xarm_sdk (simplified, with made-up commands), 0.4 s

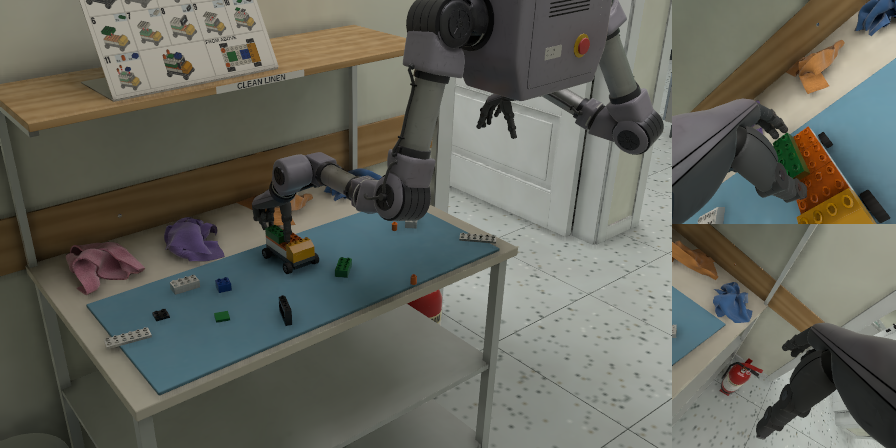R 330 -310 238, 0 0 -100, 100 0 0, 96, tips 15 -12 123, 26 105 124, 5 106 125, -16 106 122, -40 102 103. L 442 362 87, 0 0 -100, -100 3 0, 76, tips 15 -1 125, 25 -92 125, 5 -92 125, -12 -42 61, -27 -37 58. Base. Camera -990 1244 935, 72 -54 -44, -60 -80 -1
right.set_servo_cartesian([329.9, -310.4, 237.8, -179.8, 0.2, 90.1])
right.set_gripper_position(850)
right.move_thumb(15.0, -12.1, 123.1)
right.move_index(25.9, 105.4, 124.4)
right.move_middle(5.0, 106.3, 125.3)
right.move_ring(-16.1, 106.2, 121.7)
right.move_little(-39.7, 102.0, 103.2)
left.set_servo_cartesian([442.4, 361.7, 87.4, -180.0, 0.3, -91.5])
left.set_gripper_position(672)
left.move_thumb(15.3, -1.0, 124.6)
left.move_index(24.6, -91.8, 125.4)
left.move_middle(5.0, -92.0, 125.2)
left.move_ring(-11.5, -41.6, 61.0)
left.move_little(-27.0, -37.5, 58.3)
base.move(0.0, 0.0, 0.0)

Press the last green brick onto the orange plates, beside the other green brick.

right.set_servo_cartesian([329.9, -310.4, 237.3, -179.8, 0.2, 90.1])
left.set_servo_cartesian([423.0, 350.9, 117.9, -179.8, 0.3, -97.9])
left.set_gripper_position(733)
left.move_thumb(15.3, 2.2, 124.6)
left.move_index(24.6, -96.1, 125.4)
left.move_middle(5.0, -96.0, 125.2)
left.move_ring(-11.5, -40.3, 65.8)
left.move_little(-26.9, -37.6, 58.6)
base.move(-0.1, 0.2, 0.0)
